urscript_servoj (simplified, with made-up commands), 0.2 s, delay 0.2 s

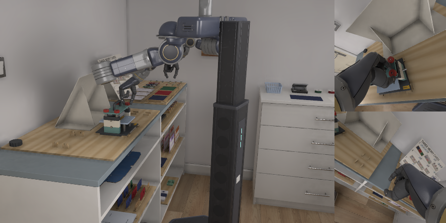R joints 95 74 -81 123 77 -69 6, 388 -300 213, -1 0 -100, 94 34 -1, 17, tips 15 25 124, 15 69 125, 6 43 74, -10 40 66, -22 39 60. L joints 28 71 -99 119 36 -111 117, 398 110 137, 0 0 -100, -85 -52 0, 9, tips 15 -30 124, 16 -64 125, 7 -43 70, -10 -41 62, -21 -40 56. Torso joints 653. Base. Camera -665 1453 569, 50 -82 -27, -85 -53 1
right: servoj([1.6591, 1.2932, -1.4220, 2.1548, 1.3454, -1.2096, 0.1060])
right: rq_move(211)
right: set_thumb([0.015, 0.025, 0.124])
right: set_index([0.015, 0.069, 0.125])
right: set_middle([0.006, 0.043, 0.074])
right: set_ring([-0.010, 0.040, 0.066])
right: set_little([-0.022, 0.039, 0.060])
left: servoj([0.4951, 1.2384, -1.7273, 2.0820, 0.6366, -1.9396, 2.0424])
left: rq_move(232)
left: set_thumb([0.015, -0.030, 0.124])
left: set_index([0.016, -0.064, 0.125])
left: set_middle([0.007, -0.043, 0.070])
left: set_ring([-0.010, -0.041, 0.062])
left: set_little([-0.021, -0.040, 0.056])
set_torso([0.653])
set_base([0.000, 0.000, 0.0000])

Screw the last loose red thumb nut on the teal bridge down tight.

right: servoj([1.6589, 1.2929, -1.4225, 2.1536, 1.3454, -1.2092, 0.1050])
right: set_thumb([0.014, 0.024, 0.124])
right: set_middle([0.007, 0.043, 0.074])
right: set_little([-0.021, 0.039, 0.060])
left: servoj([0.6034, 1.3911, -1.8414, 2.1695, 0.6481, -1.6532, 1.8693])
left: rq_move(255)
left: set_thumb([0.018, -0.059, 0.112])
left: set_index([0.020, -0.037, 0.114])
left: set_middle([0.007, -0.043, 0.066])
left: set_ring([-0.010, -0.041, 0.058])
left: set_little([-0.021, -0.040, 0.054])
